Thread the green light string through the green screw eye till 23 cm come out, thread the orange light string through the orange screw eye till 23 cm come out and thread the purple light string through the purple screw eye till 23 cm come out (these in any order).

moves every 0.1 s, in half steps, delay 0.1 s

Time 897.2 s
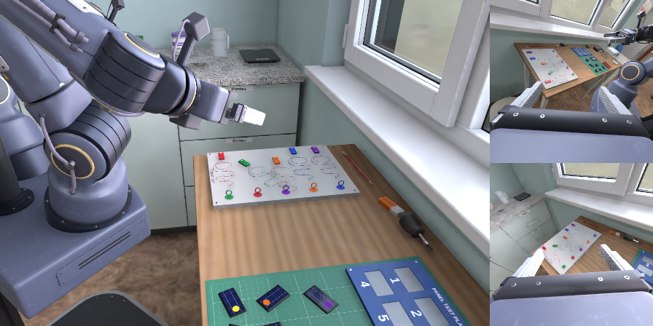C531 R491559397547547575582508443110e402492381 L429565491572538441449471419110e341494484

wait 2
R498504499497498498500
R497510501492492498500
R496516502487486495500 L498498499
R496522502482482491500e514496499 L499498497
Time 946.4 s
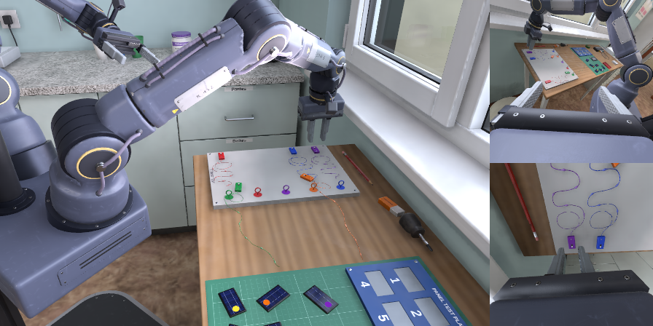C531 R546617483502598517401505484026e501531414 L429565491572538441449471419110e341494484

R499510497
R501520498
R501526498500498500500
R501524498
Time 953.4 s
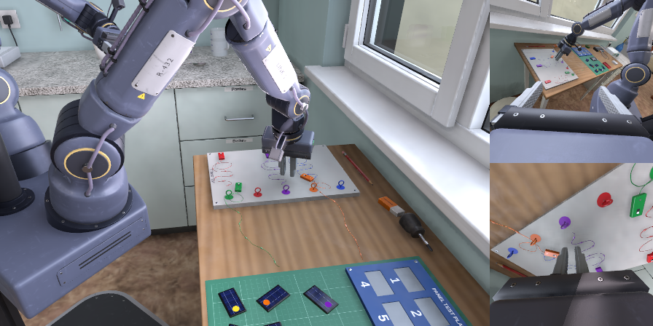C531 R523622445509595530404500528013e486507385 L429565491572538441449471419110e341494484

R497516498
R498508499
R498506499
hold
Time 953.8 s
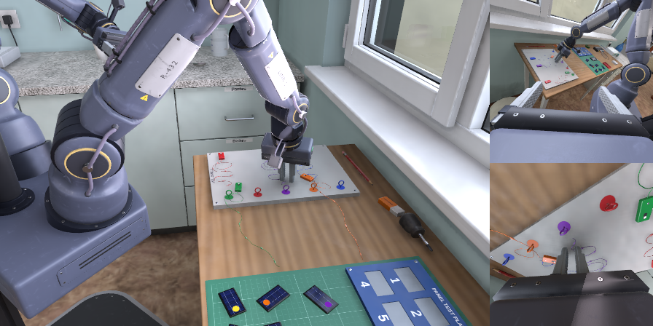C531 R523626445509595530404500528013e488509387 L429565491572538441449471419110e341494484

R498504499
hold
hold
R498504499500500500487
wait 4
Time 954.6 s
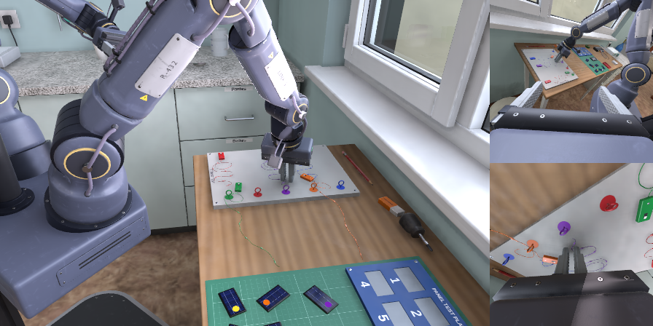C531 R523626444509595530404500529002e488509387 L429565491572537441449471419110e341494484

hold
R499490495
R498464487500498500500
R499450471500494500500
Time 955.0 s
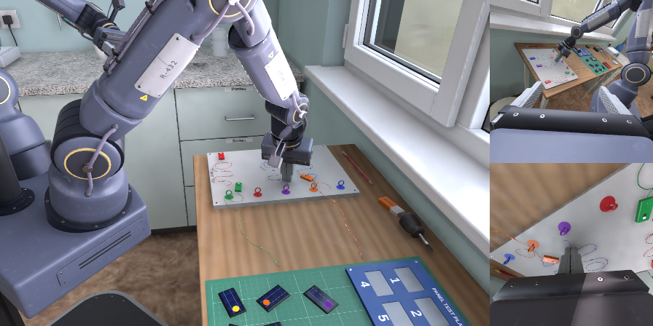C531 R523623443509595530404500528001e486508385 L429565491572538441449471419110e341494484

R497460450500488500500
R497478442500486500500
R497490447500486500500
R493498480500490500500
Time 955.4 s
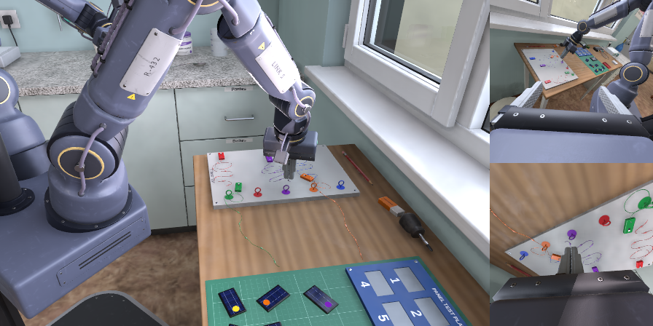C531 R522617433506595530402500519001e481505377 L429565491572538441449471419110e341494484

R490506520
R489512547
R490518548
R493514531
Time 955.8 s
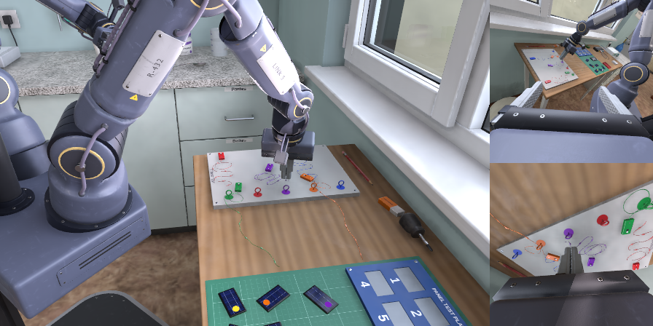C531 R521620440505595530402500517001e484507381 L429565491572538441449471419110e341494484

R495508513
hold
hold
hold
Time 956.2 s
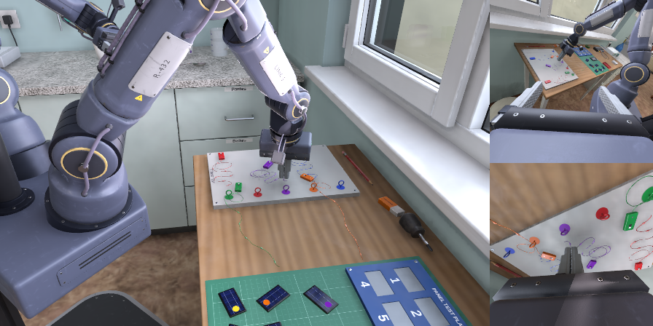C531 R520621441505595530402500518001e485507382 L429565491572538441449471419110e341494484

hold
hold
hold
hold
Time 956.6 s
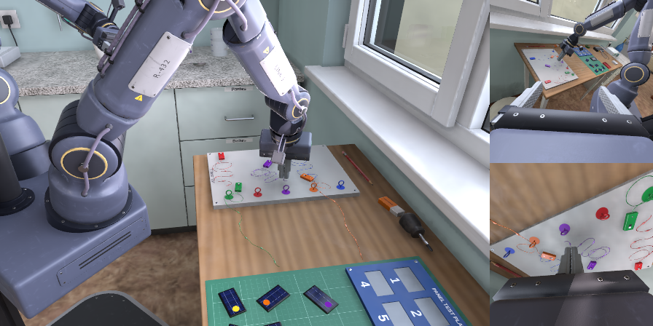C531 R520621441505595530402500518001e485507382 L429565491572538441449471419110e341494484

hold
R495506497
R492514493
R493516491
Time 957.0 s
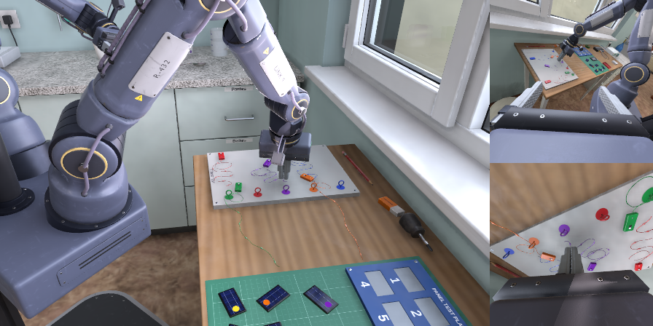C531 R520623441505595530402500517001e485508382 L429565491572538441449471419110e341494484

R499510490
R504504489
R507498488
R507494488
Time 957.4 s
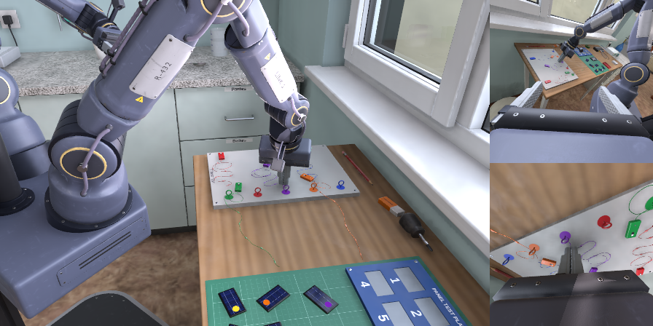C531 R520624439505595530402500518001e486508382 L429565491572538441449471419110e341494484

R506492485
R504490481
R499492483
R497494489
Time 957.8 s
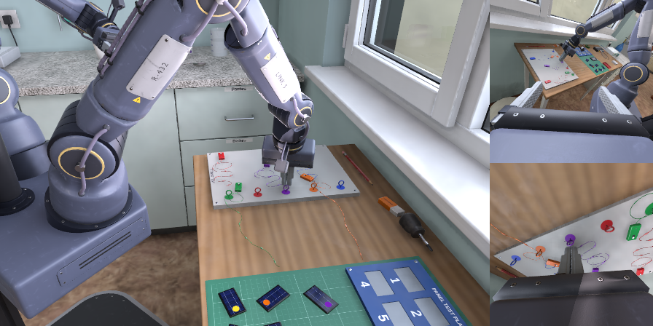C531 R522623436505595530402500518001e485508379 L429565491572538441449471419110e341494484

R498498496
hold
hold
R498498499500500500525
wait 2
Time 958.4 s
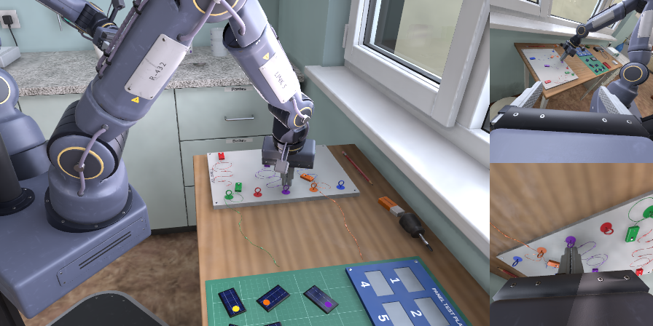C531 R521623435505595530402500518001e485508379 L429565491572538441449471419110e341494484

hold
hold
hold
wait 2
R496498491492488493500
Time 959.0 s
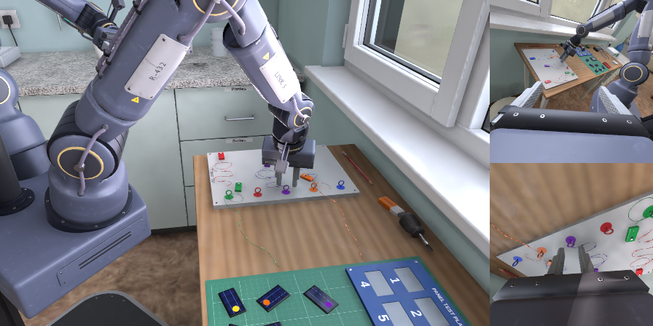C531 R521623435505595530402500518026e485508379 L429565491572538441449471419110e341494484

R496500484487476487500
R495500481483472485500
R497500482483472485496
R497502482482474483500
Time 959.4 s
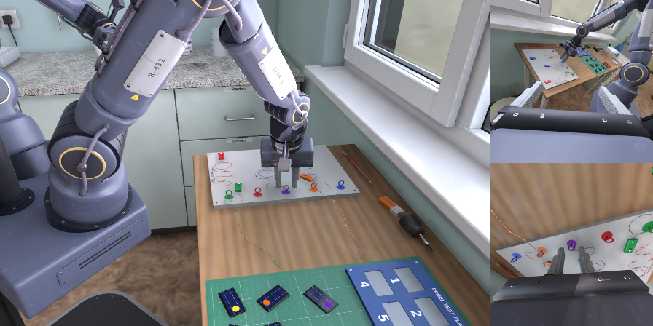C531 R521623432509597522400509502026e483506381 L429565491572538441449471419110e341494484

R496504479482472483500
R495504481483472485500
R497504482485474486500
R499502490490484489500
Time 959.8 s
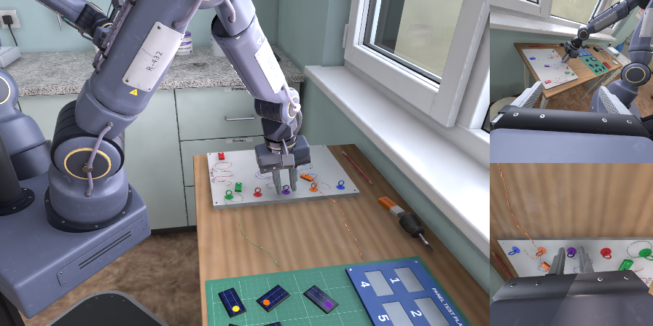C531 R520624429515598514403518482022e481504384 L429565491572538441449471419110e341494484

hold
hold
R498498499500500500478
hold
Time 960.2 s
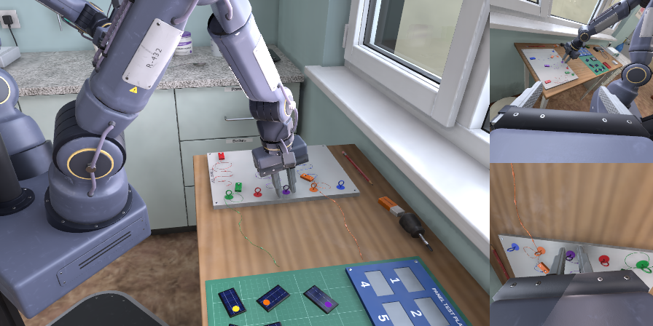C531 R520624428519598511406521475015e481503386 L429565491572538441449471419110e341494484

hold
hold
hold
hold
R500496481
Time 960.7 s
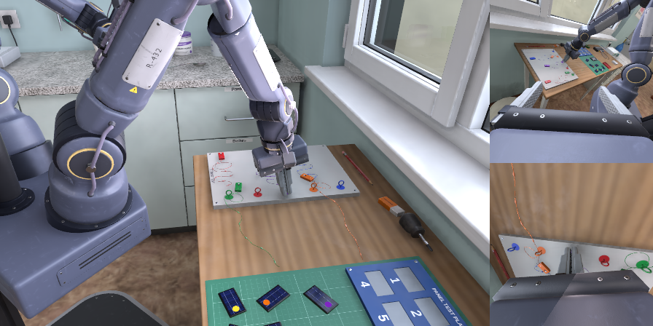C531 R520624428519598511406521475002e480503385 L429565491572538441449471419110e341494484

R504494463499502502500
R508492444494504499500
R512494433490504497500
R514496422487504495500
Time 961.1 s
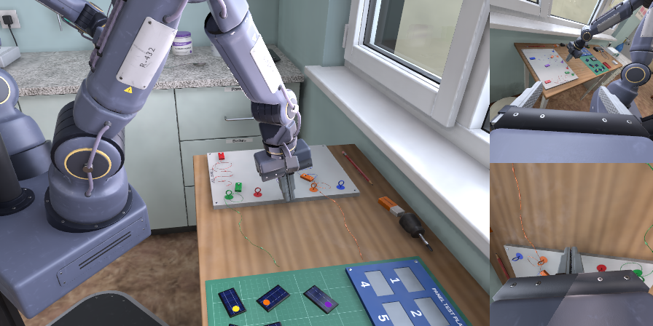C531 R522623418520598507405521476002e478502382 L429565491572537441449471419110e341494484

R513498415485506494500
R513496415484506493500
R513496415484508493500
R514496418485508494500
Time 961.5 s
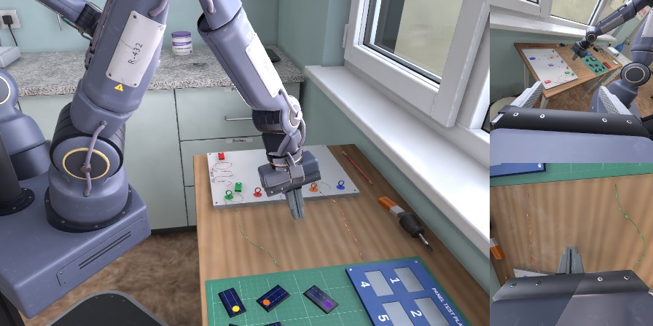C531 R525623400524597495405523478002e475500380 L429565491572538441449471419110e341494484

R515498420485506494500
R513498424487504495500
R510498432490504497500e497500486
R510496436493504496500e498502485
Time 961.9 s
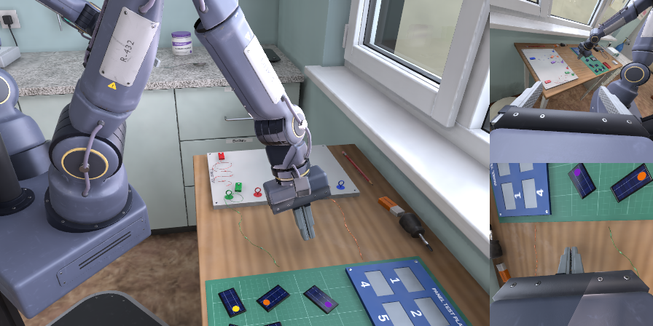C531 R527623386527595487405524479002e474500379 L429565491572538441449471419110e341494484

R509496438493502496500
R509498442493502496500
R508498447494502499500
R504498465
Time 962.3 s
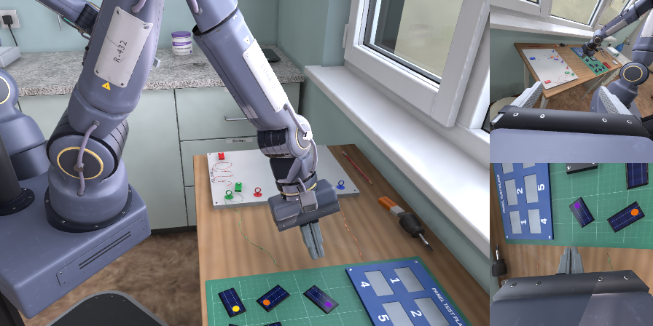C531 R530623373529594481405525479002e474500376 L429565491572538441449471419110e341494484

hold
hold
hold
hold
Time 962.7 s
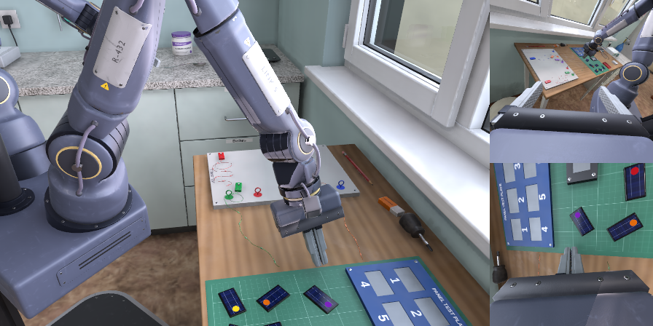C531 R530622371529594481405525479002e474500376 L429565491572538441449471419110e341494484

hold
hold
hold
hold
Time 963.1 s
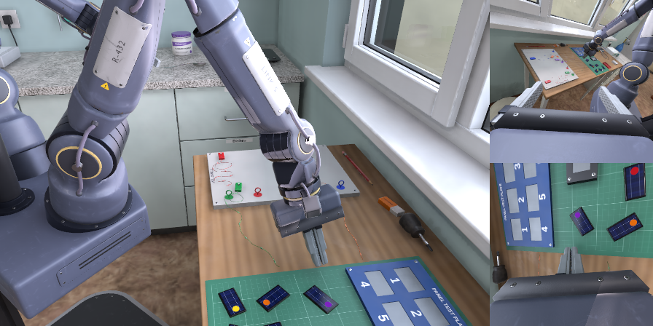C531 R530622371529594481405525479002e474500376 L429565491572538441449471419110e341494484

hold
hold
hold
hold
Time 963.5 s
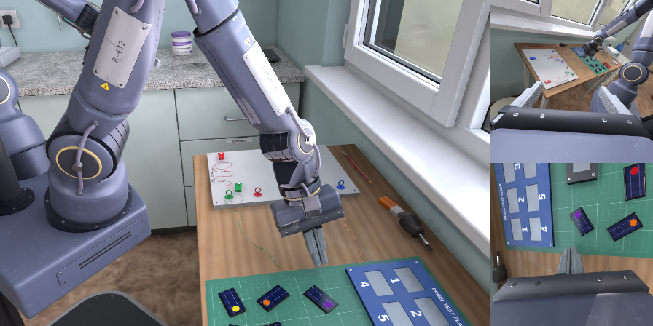C531 R530622371529594481405525479002e474500376 L429565491572538441449471419110e341494484

hold
hold
R498498499501500498515
hold
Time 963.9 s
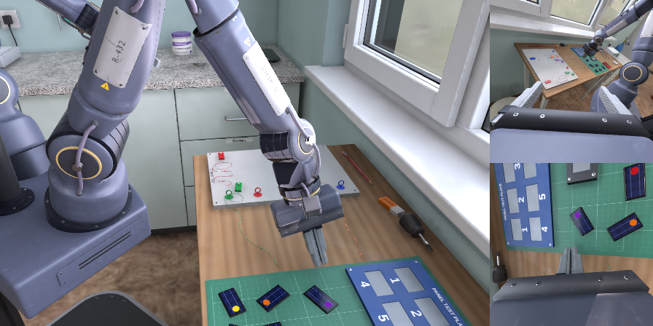C531 R530622371529594481405525479002e473500376 L429565491572538441449471419110e341494484

hold
hold
hold
hold
R497470501
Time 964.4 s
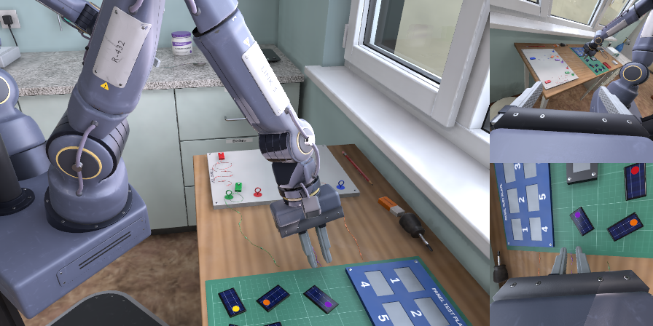C531 R530622371529594481405525479017e473500376 L429565491572538441449471419110e341494484

R495440501500500500524
R486416501
R477408503
R470402503
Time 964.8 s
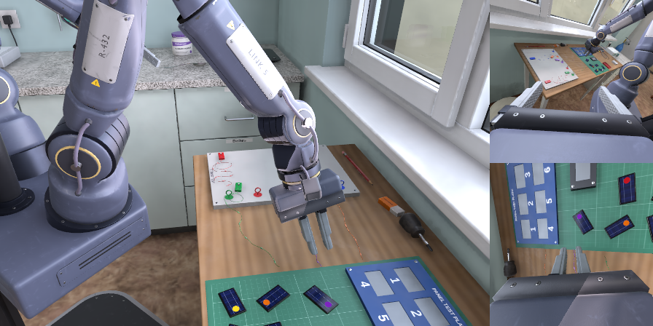C531 R528610371529594481406525479022e459494374 L429565491572538441449471419110e341494484

R469410505
R479442504
R493476500
hold
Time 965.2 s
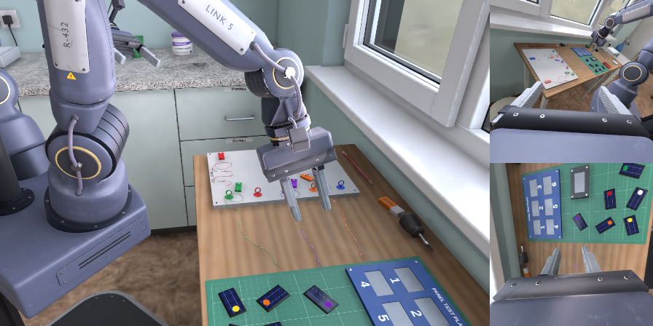C531 R524595372530594481406526479041e447490373 L429565491572537441449471419110e342494484

hold
R498500499
hold
hold
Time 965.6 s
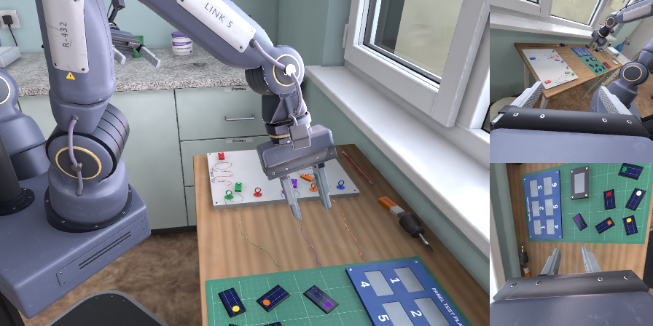C531 R524595372529594481405525479041e447490373 L429565491572538441449471419110e341494484

hold
hold
hold
hold
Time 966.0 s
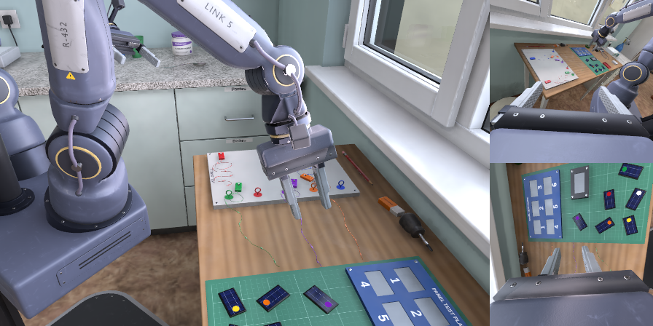C531 R524595372529594481405525479041e447490373 L429565491572538441449471419110e341494484

hold
hold
hold
hold
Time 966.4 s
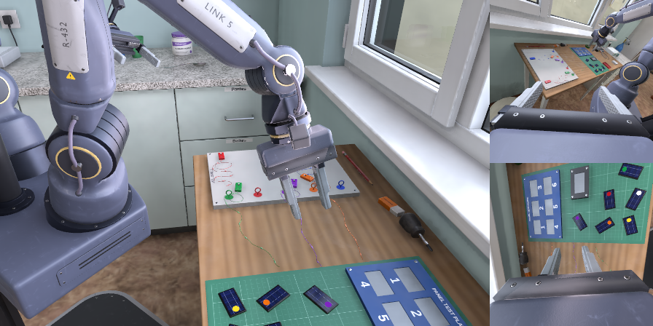C531 R524595372529594481405525479041e447490373 L429565491572538441449471419110e341494484

done
